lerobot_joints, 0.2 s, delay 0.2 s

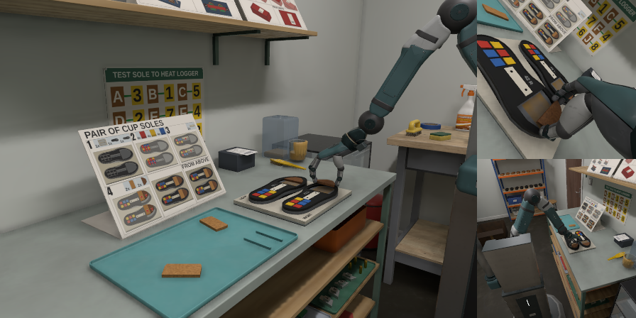R joints 74 24 129 -14 1, 208 -466 54, 2 -5 -100, 26 -96 5, 58, tips 15 10 124, 24 81 126, 6 85 125. Torso joints 630. Base. Camera 1249 58 422, -73 -64 -25, -66 75 0
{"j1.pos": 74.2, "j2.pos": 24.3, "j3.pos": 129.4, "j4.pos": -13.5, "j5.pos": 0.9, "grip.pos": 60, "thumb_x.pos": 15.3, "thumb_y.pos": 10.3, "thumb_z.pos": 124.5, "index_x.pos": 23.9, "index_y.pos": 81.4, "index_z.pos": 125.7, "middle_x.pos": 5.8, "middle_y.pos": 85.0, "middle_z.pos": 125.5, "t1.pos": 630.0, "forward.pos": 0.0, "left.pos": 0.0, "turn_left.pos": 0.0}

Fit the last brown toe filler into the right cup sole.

{"j1.pos": 74.1, "j2.pos": 25.5, "j3.pos": 129.4, "j4.pos": -14.8, "j5.pos": 1.0, "grip.pos": 45, "thumb_x.pos": 14.9, "thumb_y.pos": 17.3, "thumb_z.pos": 124.6, "index_x.pos": 23.6, "index_y.pos": 80.5, "index_z.pos": 125.6, "middle_x.pos": 6.3, "middle_y.pos": 78.7, "middle_z.pos": 124.9, "t1.pos": 630.0, "forward.pos": -0.1, "left.pos": 0.0, "turn_left.pos": 0.0}
